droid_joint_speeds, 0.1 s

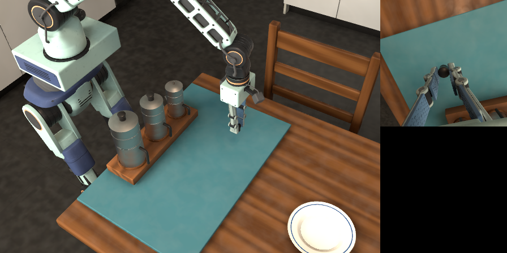R joints -12 51 2 86 -2 43 15, 585 127 117, 1 1 -100, -1 -100 -1, 22. Torso joints 410. Base. Camera 1032 -655 1090, -43 53 -74, 82 57 -7

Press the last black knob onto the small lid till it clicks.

[-0.07, -0.63, 0.00, 0.81, 0.01, -0.19, 0.08, 0.93, 0.000, 0.000, 0.000, 0.00]
